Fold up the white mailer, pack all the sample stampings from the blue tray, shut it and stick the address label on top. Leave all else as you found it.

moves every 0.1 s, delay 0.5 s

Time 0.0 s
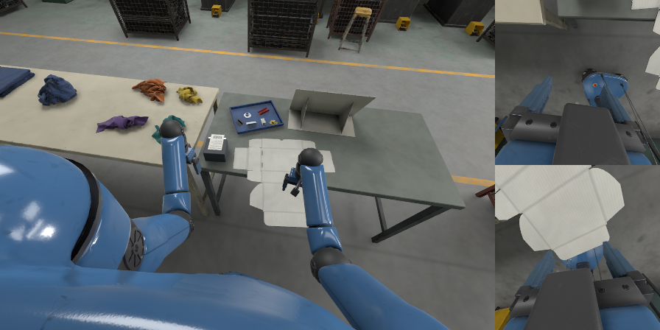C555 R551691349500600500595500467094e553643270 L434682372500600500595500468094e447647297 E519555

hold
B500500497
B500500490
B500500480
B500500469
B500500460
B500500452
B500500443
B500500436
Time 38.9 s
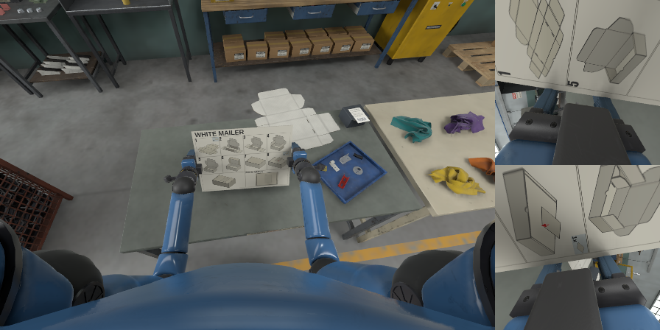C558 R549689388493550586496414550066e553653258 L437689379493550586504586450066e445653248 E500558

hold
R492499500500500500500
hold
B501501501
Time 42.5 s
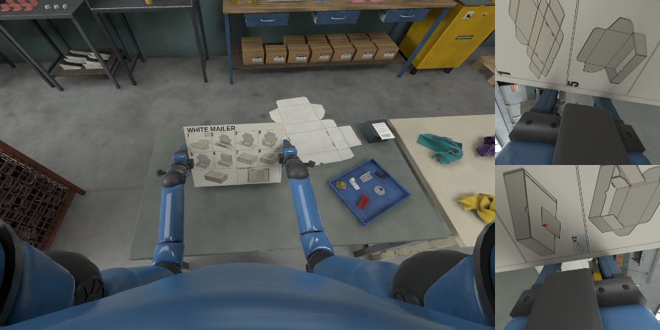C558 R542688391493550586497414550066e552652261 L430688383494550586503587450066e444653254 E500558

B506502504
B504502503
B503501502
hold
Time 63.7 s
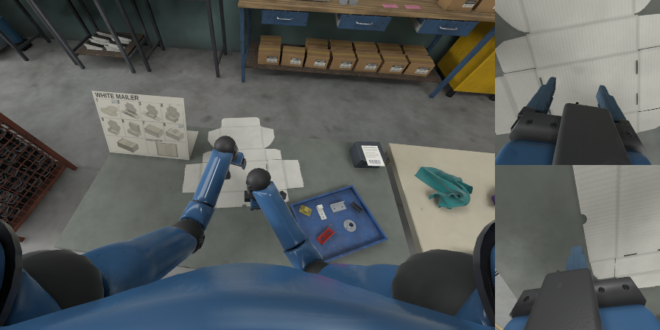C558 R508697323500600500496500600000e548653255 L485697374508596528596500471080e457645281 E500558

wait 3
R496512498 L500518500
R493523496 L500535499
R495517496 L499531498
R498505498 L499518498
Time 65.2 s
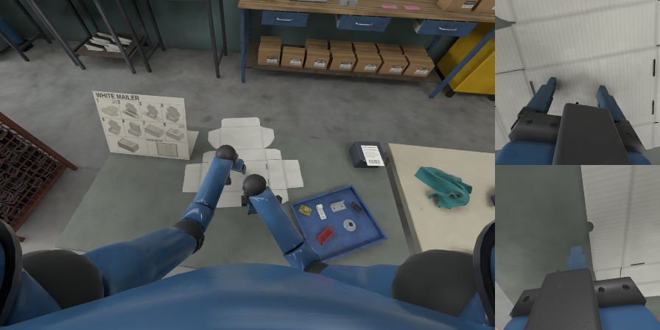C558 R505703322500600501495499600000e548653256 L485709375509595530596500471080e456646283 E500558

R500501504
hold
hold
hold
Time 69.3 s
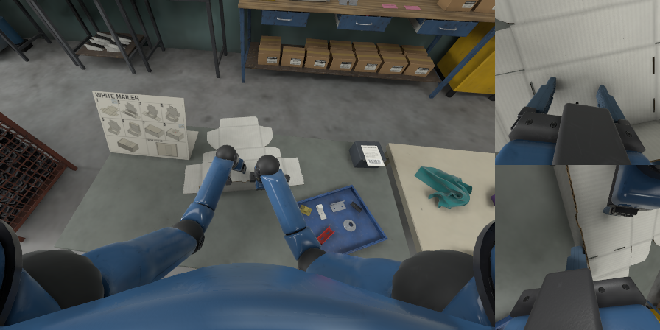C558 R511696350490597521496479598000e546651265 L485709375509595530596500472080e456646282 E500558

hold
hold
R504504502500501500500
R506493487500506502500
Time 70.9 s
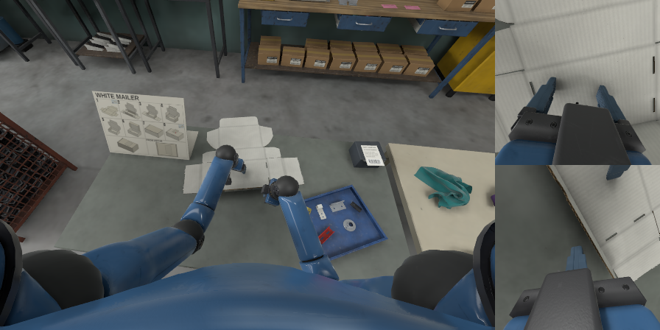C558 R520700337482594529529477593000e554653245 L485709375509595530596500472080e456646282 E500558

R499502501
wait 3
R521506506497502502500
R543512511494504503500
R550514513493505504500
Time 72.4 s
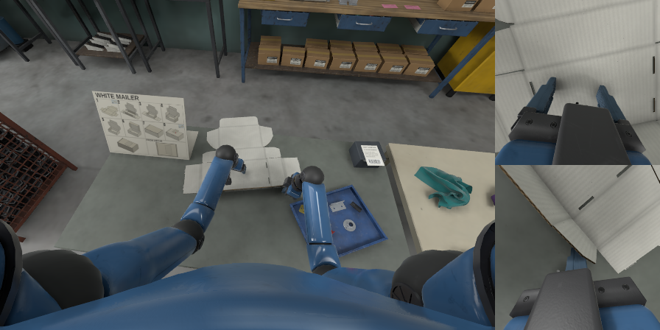C558 R541706346477596518543493590000e553653254 L484709375509595530596500471080e456646282 E500558

R466500508490515500500
R466503500492516500500
R468505494494517500500
R475506490496515500500
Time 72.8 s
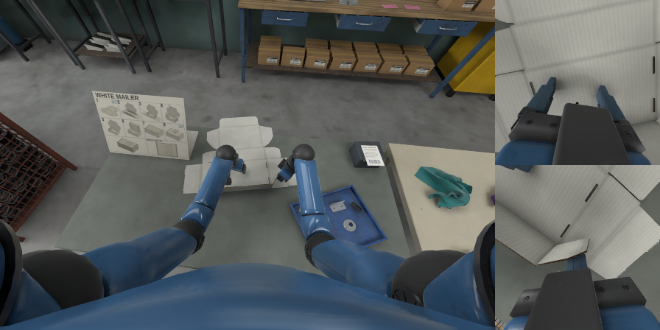C558 R535702359479597507563508577000e552649274 L485709375509595530596500471080e456646282 E500558

R482507487497512500500
R487507486497510501500
R490506488498508501500
R494504493499505500500
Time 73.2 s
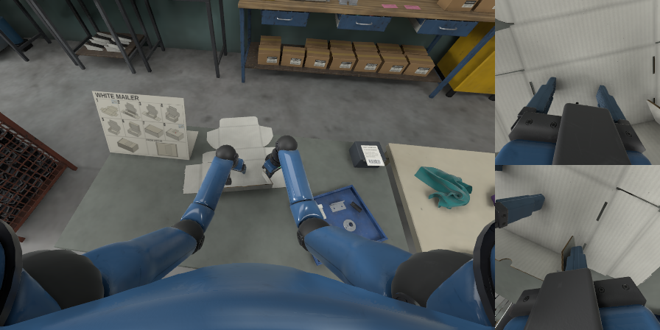C558 R521702361480598499579517558000e547646283 L485709375509595530596500471080e456646282 E500558

R500500501499503500500
R512490516498507500500
R524481530497514500500
R530481537498517500500
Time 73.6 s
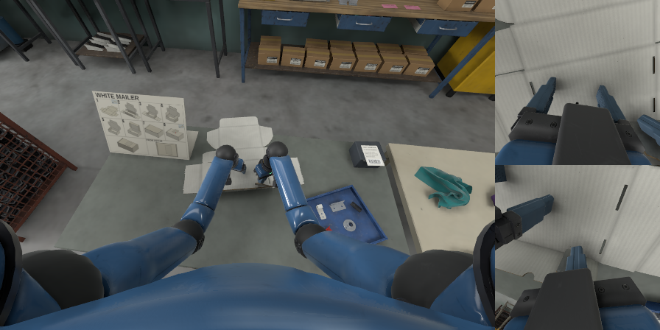C558 R514704356479598498588519544000e545647280 L485709375509595530596500471080e456646282 E500558

R530487536499517500500
R522492527500512500500
R511495517500506500500
R503498508
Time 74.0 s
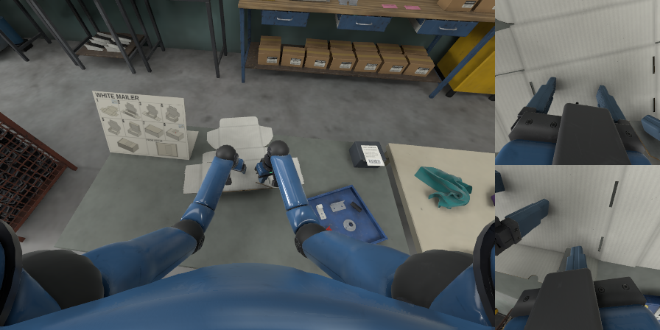C558 R516702358479598499592520532000e545647280 L485709375509595530596500471080e456646282 E500558

hold
hold
hold
R502502505501501499500
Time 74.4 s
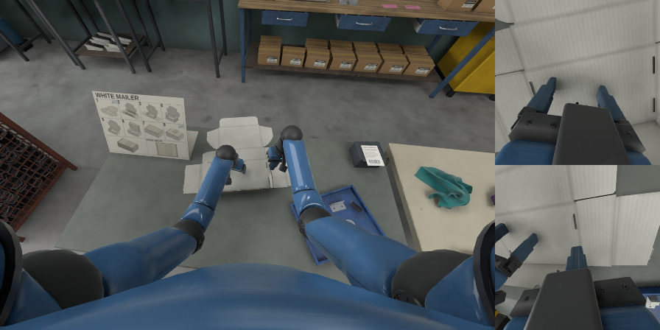C558 R527696371479598502597521512000e548642290 L485709375509595530596500471080e456646282 E500558

R513506523507502496500
R525509541512502494500
R530510549514502492500
R530511550515502492500
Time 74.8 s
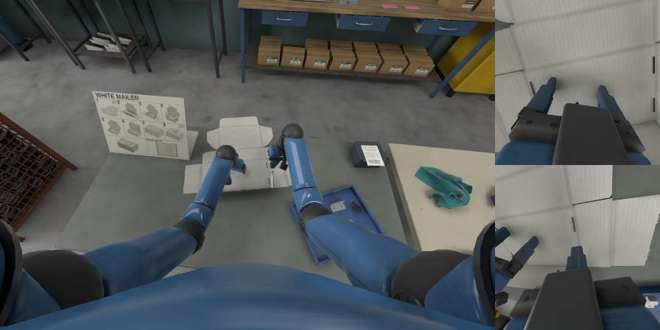C558 R528696372479598502597521511000e548641292 L485709375509595530596500471080e456646282 E500558

R528511547514502492500
R524512541513502493500
R513516525508501496500
R502520509503501498500
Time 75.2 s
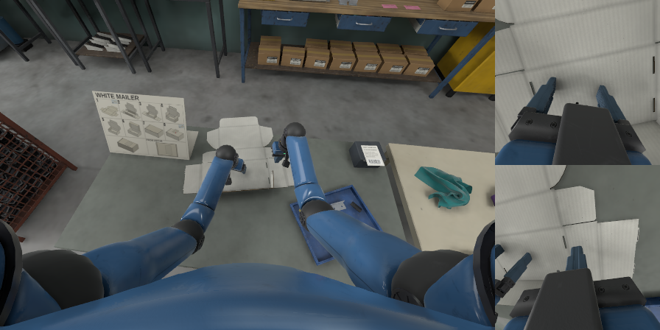C558 R535698383485598514599513511000e549640295 L485709375509595530596500471080e456646282 E500558

R497517502
R496511501
R495506501
R493503501
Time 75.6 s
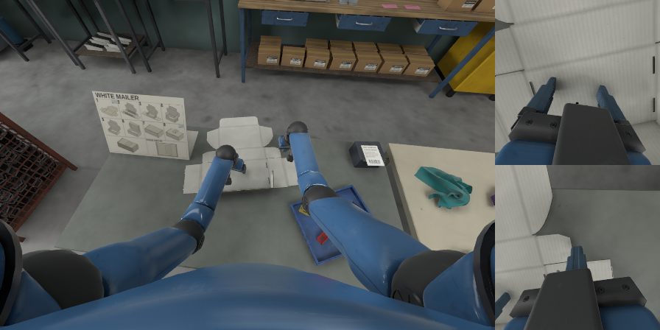C558 R546703402496594533600501509000e551634303 L485709375509595530596500471080e456646282 E500558

R493502501
R493500501
R494495501
R494490501500499502500
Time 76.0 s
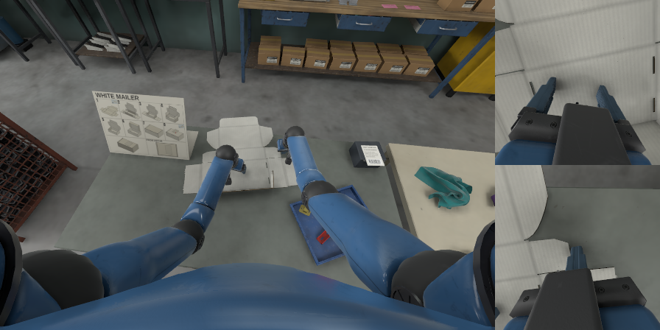C558 R545709402497594534600500509000e550631306 L485709375509595530596500471080e456646282 E500558

R494487501499499504500
R493488501499500506500
R492489501499500506500
R493492501500500505500
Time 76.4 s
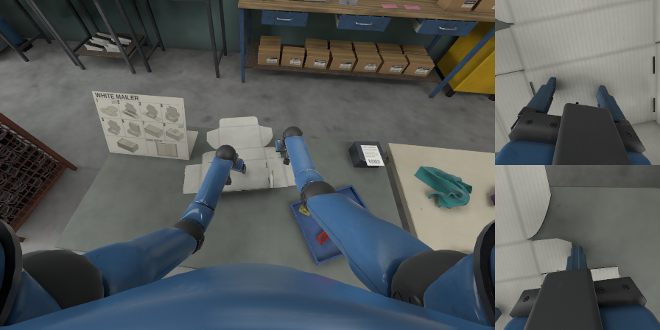C558 R543709402498594534600499508000e549632306 L484709375509595530596500472080e456646282 E500558

R501503502500500501500
R509515502500500496500
R509520503500500495500
R503520502500500496500
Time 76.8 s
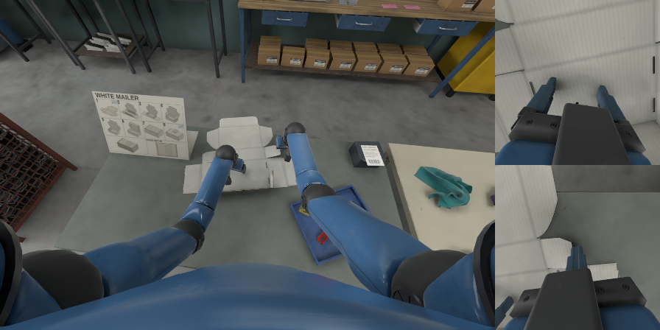C558 R542703402493594534600504509000e550633305 L484709375509595530596500472080e456646282 E500558

R497512501
R493503500
R494496501500500501500
R494492500500500503500
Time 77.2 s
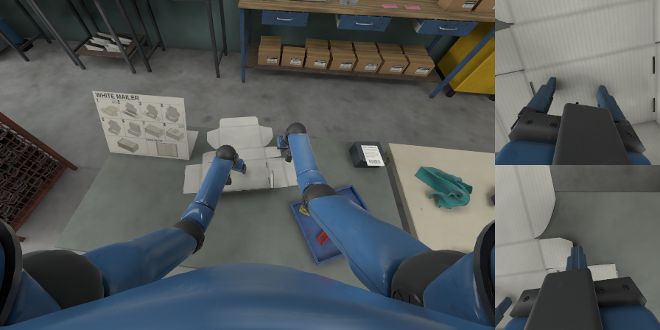C558 R544705402494594534600503509000e551633305 L485709375509595530596500471080e456646282 E500558

R491484500499500507500
R487479500499499511500
R480478499499499513500
R474481499498500513500
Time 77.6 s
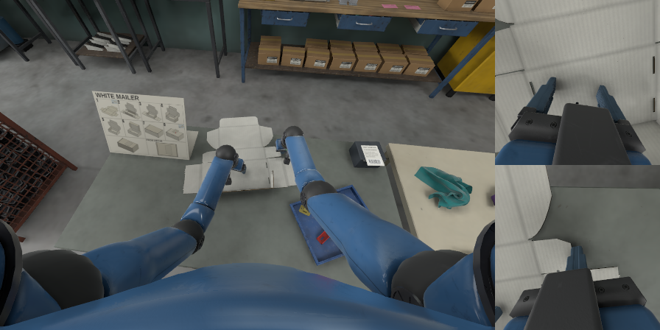C558 R543709402497594534600500509000e550631306 L485709375509595530596500471080e456646282 E500558

R467487498498500511500
R462493498499500507500
R460500498
R460506498
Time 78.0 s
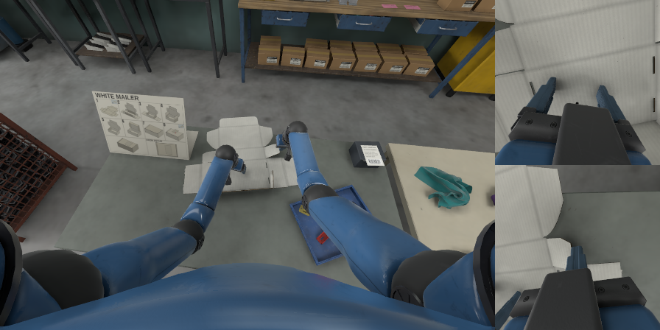C558 R540700402486593534599511509000e551633304 L484709375509595530596500471080e456646282 E500558

R464514498
R469521498
R477526499
R484526500
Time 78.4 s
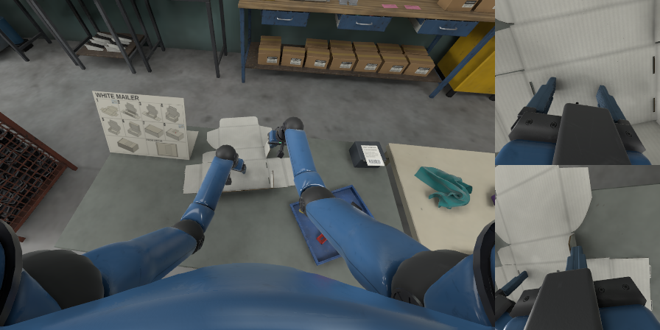C558 R525695401474591532597524508000e549634303 L485709375509595530596500471080e456646282 E500558

R492516500
R499502501
R513486502
R526470504
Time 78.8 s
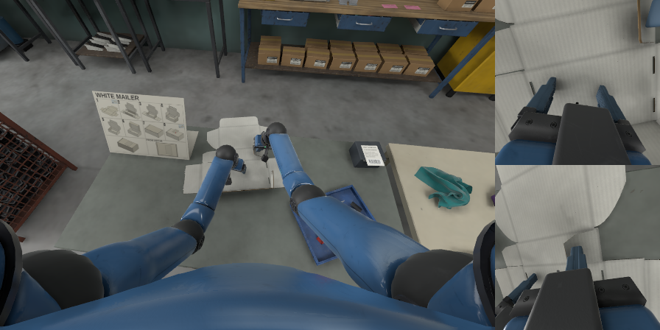C558 R511702399474591532597524508000e542633304 L485709375509595530596500471080e456646282 E500558

R530472505
R528483504
R518493503
hold
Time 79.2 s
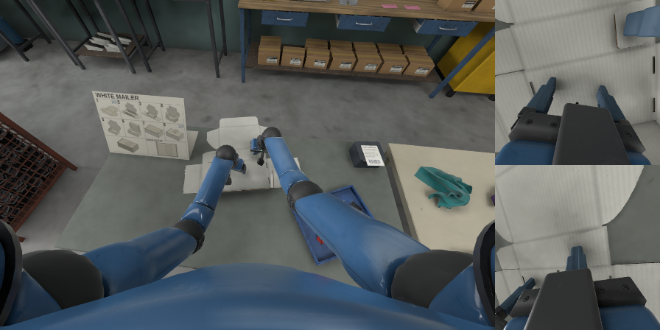C558 R509706399474591532597524509000e540631306 L485709375509595530596500471080e456646282 E500558

R500501502
hold
hold
R494490495500500500514 L499496498498499501483
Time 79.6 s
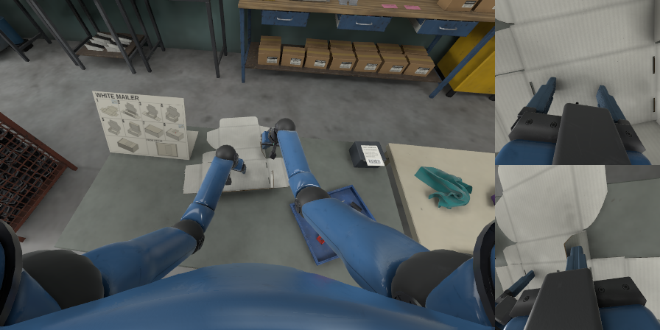C558 R521695400474591532597525509000e545634303 L485709375509595530596500471080e456646282 E500558

R488481489500499499518 L498477500498497501460
R485482485500497497500 L490459503500496499460
R485487483500493495535 L479455498500494497460
R484495483500489493500 L474462488499494496460
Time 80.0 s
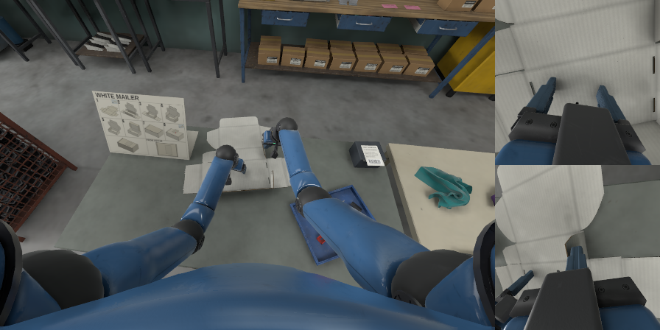C558 R521695400474591532597525509000e546634303 L485709375509595530596500471080e456646282 E500558

R483502483500486491540 L474471478499494496460
R483506484501485489530 L475484466500493496466
R483507484501485489529 L476492456500493496500
R484513483500488491500 L477495451500493496500
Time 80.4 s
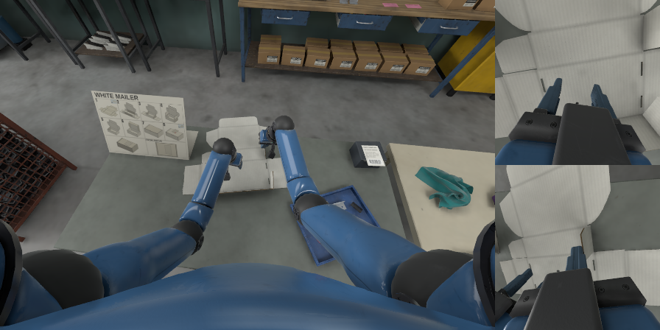C558 R516688394476592531597522512000e545637297 L481697374508595529597499476051e456646280 E500558

R487520483500491494512 L478496449500493496500
R490530483 L478498449500492495500
R493536484500499499503 L478500451499491495500
R496535486 L479506455499491495500
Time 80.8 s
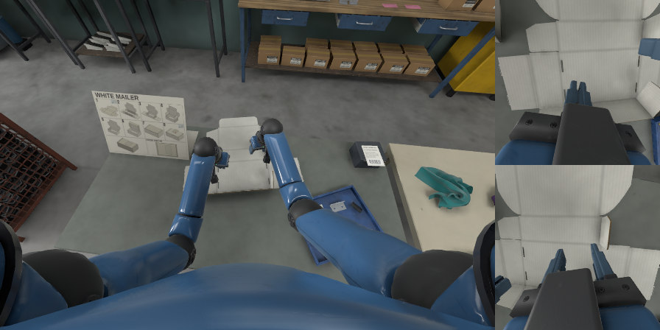C558 R509689387483594528594507532058e541638294 L471686363511595530599493487000e451649271 E500558

R497528491 L481514461500491494500
R499521494 L487522478500493496500
R501516496 L494529494
R501516497 L497532502
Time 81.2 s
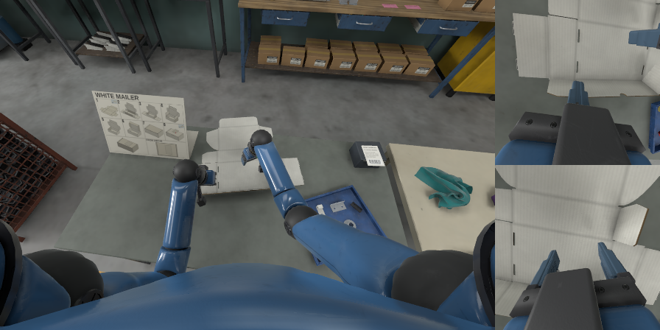C558 R504700380487596526590500543080e538641290 L461685341514594532599485498000e446653250 E500558

L497531504
L498519504
hold
L500501502
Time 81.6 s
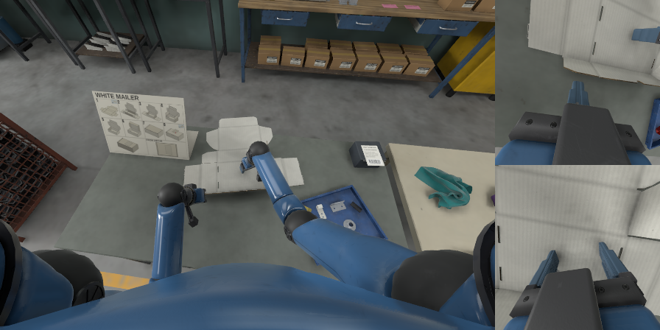C558 R503709378487595527590500543080e538642288 L454692329517593534597479509000e446652231 E500558

hold
L499503504
L497512517499501500500
L494520530497501500500
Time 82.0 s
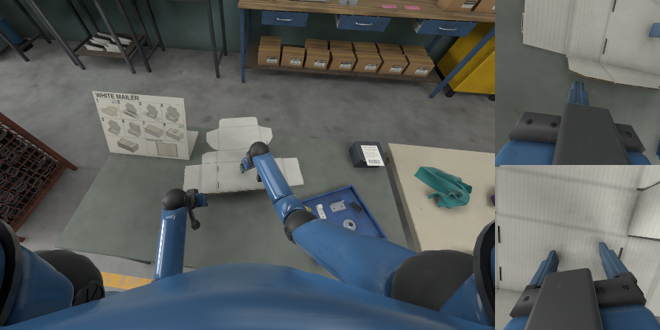C558 R503709378487595528590500543080e538642288 L453702330517593533597479509000e446652231 E500558

L495508537493501499500
L498491538489502499500
L508484536488503499500
L519486533488502499500
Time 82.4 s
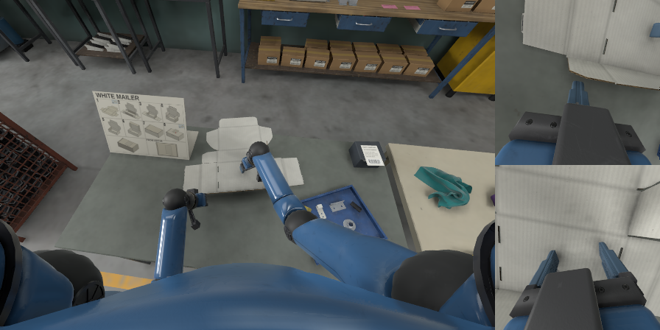C558 R503709378487595528590500543080e538642289 L453703331517593533597479509000e446652231 E500558

L530491527488502499500
L537496520489502499500
L540502509492502499500
L539507499495501499500
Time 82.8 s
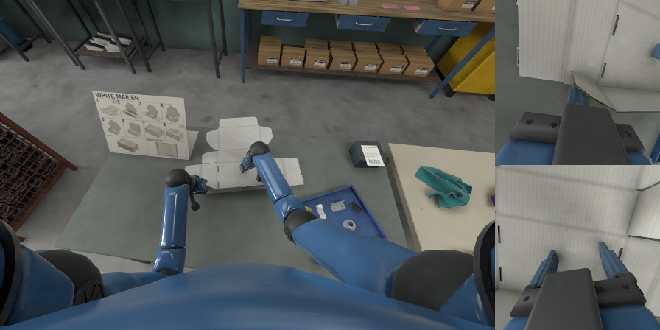C558 R503709378487595528590500543080e538642288 L452704346519596522597479509000e445653250 E500558

L529509493
L517508491
L511508490
L509508491
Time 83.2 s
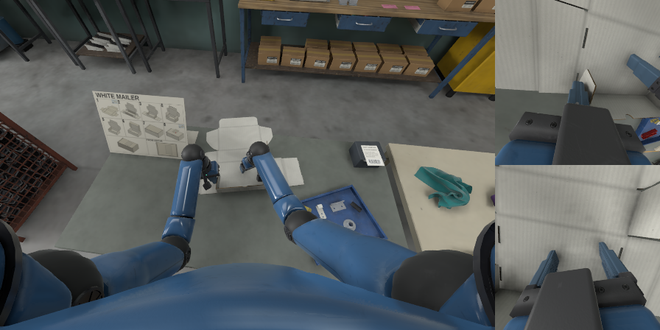C558 R503709378487595527590500543080e538642288 L466700355520598505597479509000e447650272 E500558

L506505496
L499500502
L485489513
L472478525
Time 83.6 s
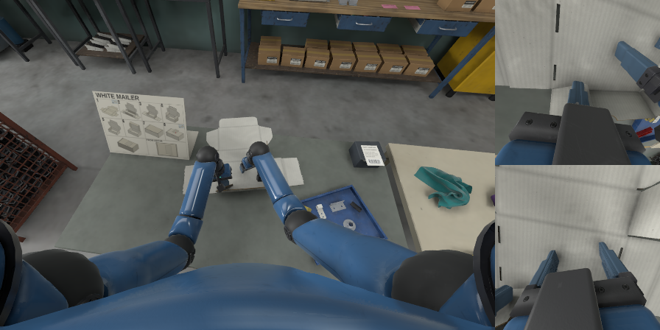C558 R502709378487595528590500543080e538642289 L477703351521598502597479509000e450650273 E500558

L463477532502500500500
L461483531504499501500
L473490523504499501500
L487495514
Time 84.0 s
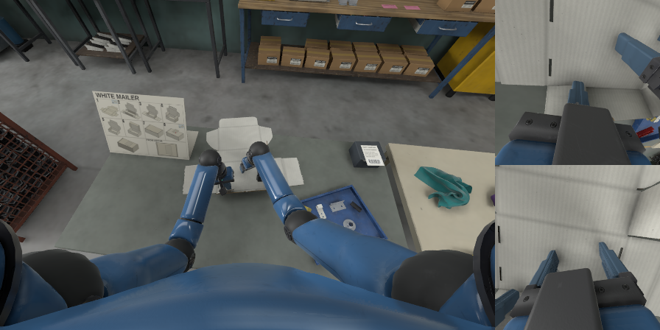C558 R502709378487595528590500543080e538642289 L478704350521598502597479509000e450650270 E500558

L496499507
hold
L500501502
hold
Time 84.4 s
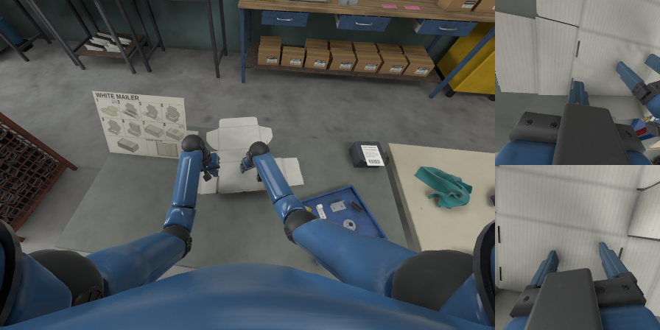C558 R503709378487595527590500543080e538642288 L462694362521598507597479509000e447648279 E500558

hold
hold
L500503503
L500503504
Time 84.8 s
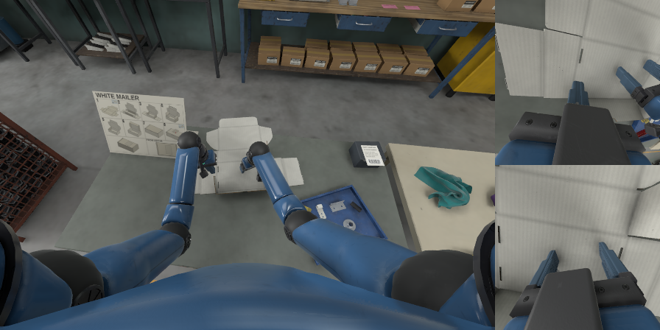C558 R503709378487595528590500543080e538642288 L461693364520598508597479509000e446647281 E500558

L500503504
hold
hold
L483507520505499504500
L467512539510499509500
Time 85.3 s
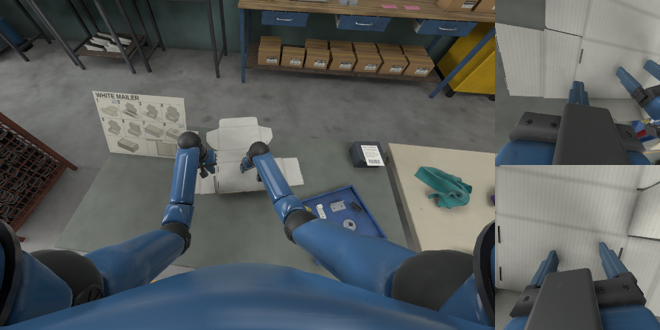C558 R503709378487595528590500543080e538642288 L461694364520598508597479509000e446647281 E500558

L462514546511499510500
L462514546512498510500
L463514544512498511500
L466514540511499510500
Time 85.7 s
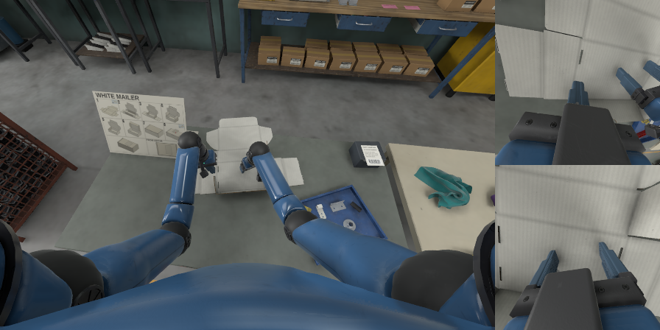C558 R503709378487595528590500543080e538642288 L460694365519598509598480509000e446647281 E500558

L481518526507499506500
L495522511
L502519503501500501500
L503513502
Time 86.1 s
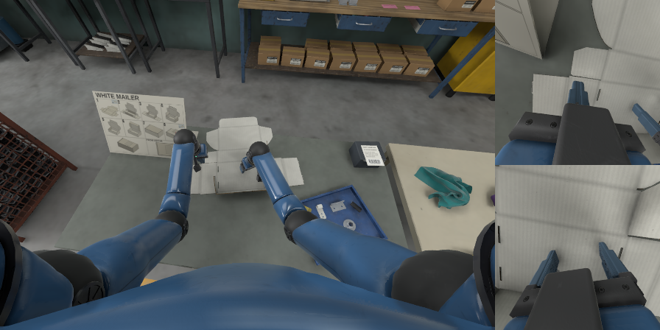C558 R503709378487595527590500543080e538642288 L444700384504597526599493509000e444643288 E500558

L505507502
L506503503
L506502502
L506500502
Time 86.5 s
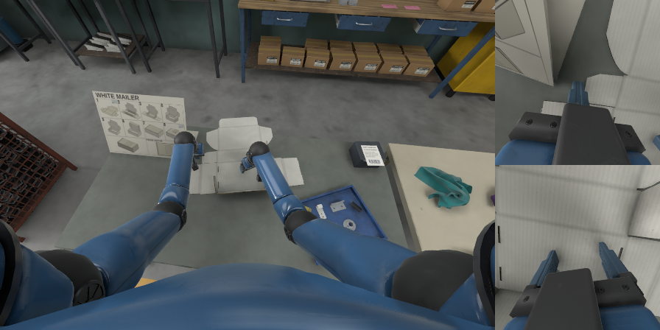C558 R503709378487595527590500543080e538642288 L437708392497594534600500509000e443640294 E500558

L505495502500500499500
L505490502500500498500
L506488502500500496500
L507489502500500494500
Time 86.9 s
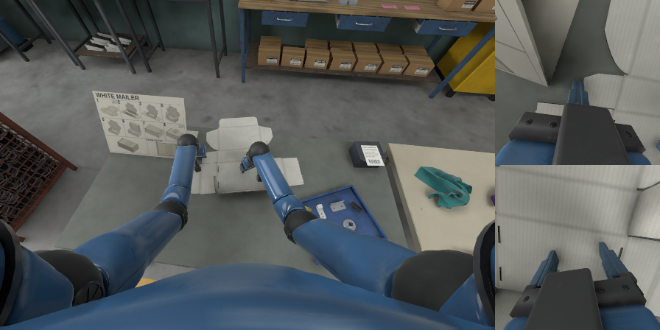C558 R503709378487595528590500543080e538642288 L439709392497594534600500509000e444640295 E500558

L508490502500500494500
L506493502500500495500
L498505502499501499500
L490516501499500504500
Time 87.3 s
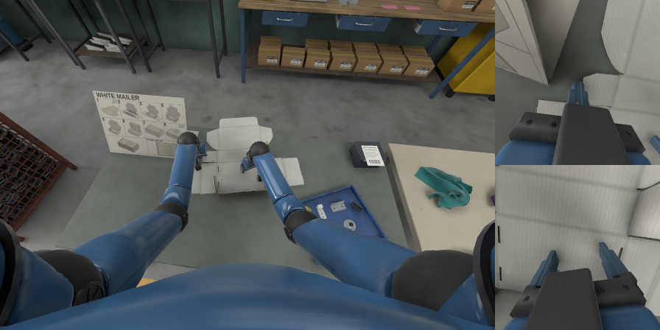C558 R503709378487595527591500543080e538642288 L440706393497594535600500509000e444640294 E500558

L491521501499500505500
L496520501499500504500
L502513502
L507504502500500500500
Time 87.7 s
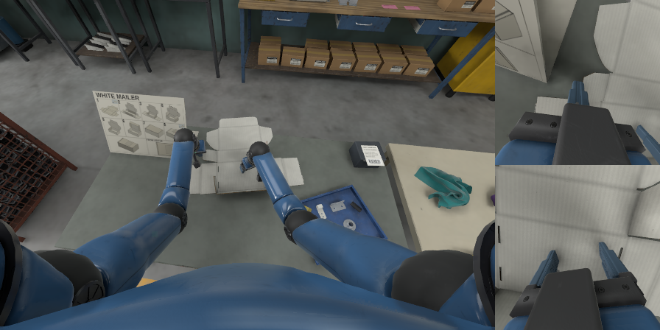C558 R503709378487595528590500543080e538642289 L441701393503594535599494509000e444641293 E500558

L506497503500500499500
L505492502500500497500
L508484503500500493500
L512479503501500489500
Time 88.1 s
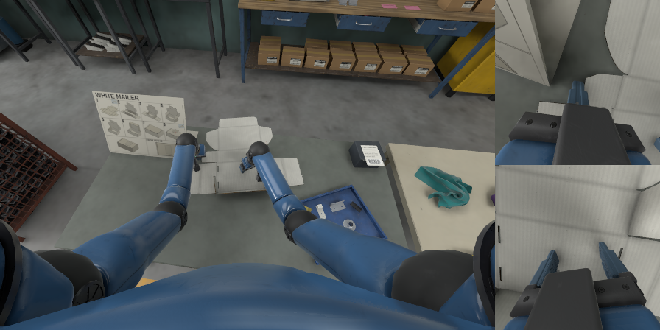C558 R502709378487595528590500543080e538642288 L438709392497594534600500509000e443640294 E500558

L519479504501500487500
L525481504501500486500
L533487505501500489500
L537494506500500494500
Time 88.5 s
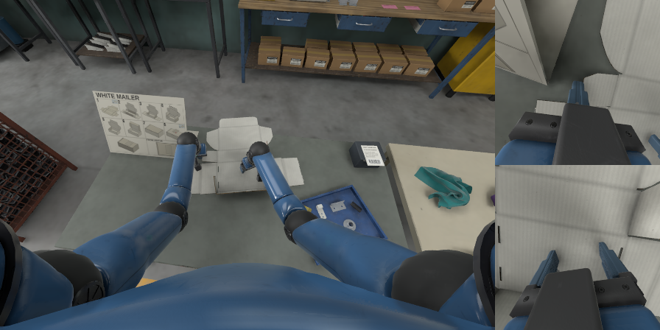C558 R503709378487595528590500543080e538642289 L440706393499594535600497509000e444640294 E500558

L539500506
L539506506
L536515505
L530522505
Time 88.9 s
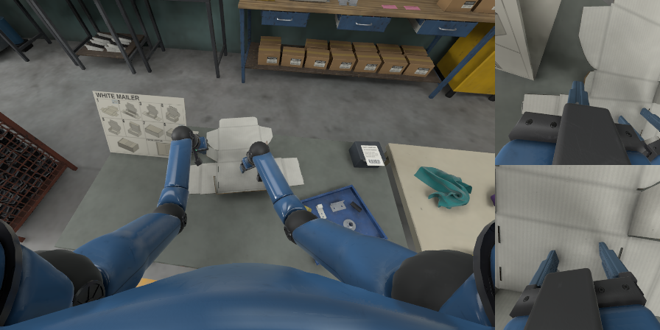C558 R503709378487595528590500543080e538642289 L447697393515592536598481509000e443641293 E500558

L522527504
L516526503
L508517502
L500504502
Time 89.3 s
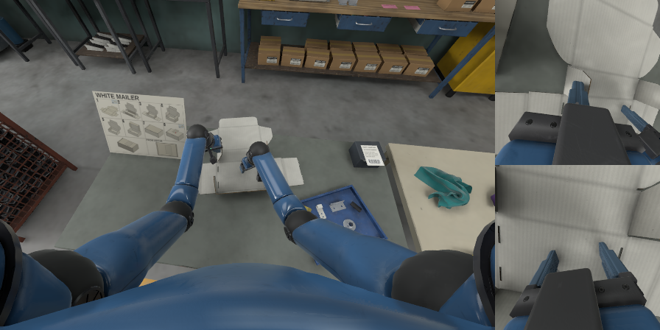C558 R502709378487595528590500543080e538642288 L466697395519591536597476509000e448640294 E500558

L487486501
L474470500
L469472499
L471484499
